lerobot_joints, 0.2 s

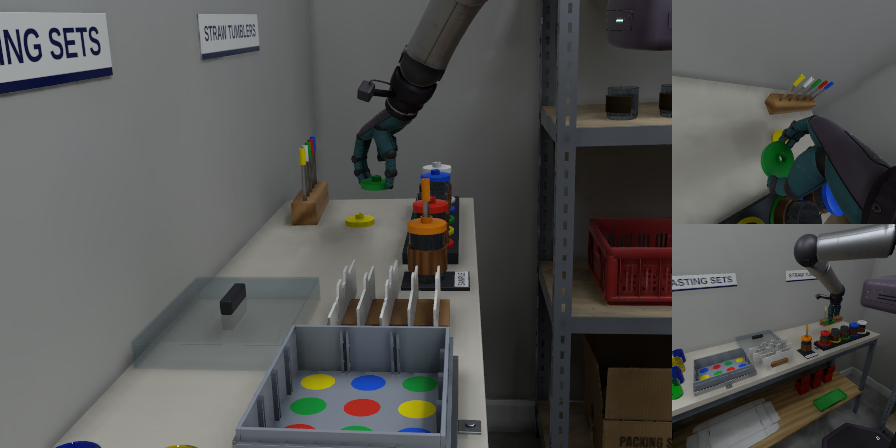R joints -39 94 -58 104 135 29 -48, 531 -132 108, 0 0 -100, 71 -70 0, 51, tips 15 14 124, 24 80 126, 6 80 125, -10 43 56, -22 41 51. Torso joints 899. Base. Camera 373 1251 385, 16 -95 -25, -99 -16 -5
{"j1.pos": -39.1, "j2.pos": 94.0, "j3.pos": -57.9, "j4.pos": 104.0, "j5.pos": 134.5, "j6.pos": 29.4, "j7.pos": -48.3, "grip.pos": 53, "thumb_x.pos": 15.5, "thumb_y.pos": 13.6, "thumb_z.pos": 124.5, "index_x.pos": 23.7, "index_y.pos": 79.8, "index_z.pos": 125.6, "middle_x.pos": 6.4, "middle_y.pos": 79.8, "middle_z.pos": 125.0, "ring_x.pos": -9.9, "ring_y.pos": 43.3, "ring_z.pos": 55.9, "little_x.pos": -21.7, "little_y.pos": 41.4, "little_z.pos": 51.3, "t1.pos": 898.9, "forward.pos": 0.0, "left.pos": 0.0, "turn_left.pos": 0.0}

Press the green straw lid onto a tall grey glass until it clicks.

{"j1.pos": -43.1, "j2.pos": 98.7, "j3.pos": -61.2, "j4.pos": 116.3, "j5.pos": 145.0, "j6.pos": 42.4, "j7.pos": -56.5, "grip.pos": 38, "thumb_x.pos": 15.9, "thumb_y.pos": 28.0, "thumb_z.pos": 122.1, "index_x.pos": 22.9, "index_y.pos": 72.1, "index_z.pos": 124.9, "middle_x.pos": 6.4, "middle_y.pos": 73.2, "middle_z.pos": 123.8, "ring_x.pos": -10.0, "ring_y.pos": 43.6, "ring_z.pos": 55.6, "little_x.pos": -21.0, "little_y.pos": 40.6, "little_z.pos": 52.1, "t1.pos": 899.5, "forward.pos": 0.0, "left.pos": 0.1, "turn_left.pos": 0.0}
